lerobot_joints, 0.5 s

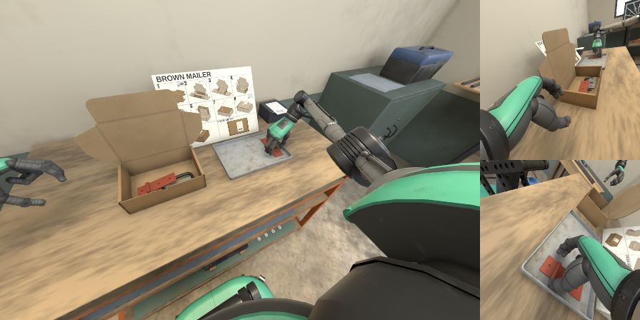R joints 61 45 -30 37 83 -103 -114, 511 -449 28, 0 -1 -100, -13 99 -1, 58, tips 15 10 125, 24 83 125, 7 83 126, -10 40 66, -22 39 59. L joints 46 56 -32 79 121 -72 -45, 529 256 142, -15 -53 -84, -62 71 -34, 48, tips 15 -15 124, 24 -78 125, 6 -78 125, -9 -40 66, -21 -39 59. Torso joints 233. Base. Head -28 40. Camera 134 -39 504, 58 -36 -73, -46 -89 6
{"right_j1.pos": 61.1, "right_j2.pos": 44.6, "right_j3.pos": -30.3, "right_j4.pos": 37.0, "right_j5.pos": 83.2, "right_j6.pos": -103.4, "right_j7.pos": -114.4, "right_grip.pos": 60, "right_thumb_x.pos": 15.1, "right_thumb_y.pos": 10.3, "right_thumb_z.pos": 124.6, "right_index_x.pos": 23.8, "right_index_y.pos": 82.9, "right_index_z.pos": 125.4, "right_middle_x.pos": 6.9, "right_middle_y.pos": 83.3, "right_middle_z.pos": 125.7, "right_ring_x.pos": -9.8, "right_ring_y.pos": 40.4, "right_ring_z.pos": 65.8, "right_little_x.pos": -21.6, "right_little_y.pos": 39.3, "right_little_z.pos": 59.5, "left_j1.pos": 45.5, "left_j2.pos": 56.5, "left_j3.pos": -31.5, "left_j4.pos": 79.1, "left_j5.pos": 121.0, "left_j6.pos": -71.6, "left_j7.pos": -44.5, "left_grip.pos": 50, "left_thumb_x.pos": 14.7, "left_thumb_y.pos": -15.0, "left_thumb_z.pos": 124.4, "left_index_x.pos": 23.6, "left_index_y.pos": -78.2, "left_index_z.pos": 125.3, "left_middle_x.pos": 6.0, "left_middle_y.pos": -78.3, "left_middle_z.pos": 125.2, "left_ring_x.pos": -9.5, "left_ring_y.pos": -40.1, "left_ring_z.pos": 65.7, "left_little_x.pos": -21.2, "left_little_y.pos": -39.0, "left_little_z.pos": 59.5, "t1.pos": 232.9, "forward.pos": 0.0, "left.pos": 0.0, "turn_left.pos": 0.0, "pan.pos": -27.6, "tilt.pos": 39.9}

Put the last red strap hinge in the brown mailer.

{"right_j1.pos": 61.1, "right_j2.pos": 43.4, "right_j3.pos": -30.6, "right_j4.pos": 34.8, "right_j5.pos": 82.5, "right_j6.pos": -102.1, "right_j7.pos": -116.0, "right_grip.pos": 60, "right_thumb_x.pos": 15.2, "right_thumb_y.pos": 9.9, "right_thumb_z.pos": 124.6, "right_index_x.pos": 23.8, "right_index_y.pos": 82.8, "right_index_z.pos": 125.4, "right_middle_x.pos": 6.8, "right_middle_y.pos": 84.2, "right_middle_z.pos": 125.7, "right_ring_x.pos": -9.8, "right_ring_y.pos": 40.4, "right_ring_z.pos": 65.2, "right_little_x.pos": -21.4, "right_little_y.pos": 39.3, "right_little_z.pos": 59.5, "left_j1.pos": 45.6, "left_j2.pos": 56.4, "left_j3.pos": -31.6, "left_j4.pos": 79.0, "left_j5.pos": 120.9, "left_j6.pos": -71.6, "left_j7.pos": -44.5, "left_grip.pos": 50, "left_thumb_x.pos": 14.8, "left_thumb_y.pos": -15.1, "left_thumb_z.pos": 124.4, "left_index_x.pos": 24.1, "left_index_y.pos": -79.0, "left_index_z.pos": 125.8, "left_middle_x.pos": 5.8, "left_middle_y.pos": -78.6, "left_middle_z.pos": 125.2, "left_ring_x.pos": -9.5, "left_ring_y.pos": -40.2, "left_ring_z.pos": 65.3, "left_little_x.pos": -20.8, "left_little_y.pos": -39.1, "left_little_z.pos": 59.0, "t1.pos": 232.8, "forward.pos": 0.0, "left.pos": 0.1, "turn_left.pos": 0.0, "pan.pos": -27.4, "tilt.pos": 39.9}
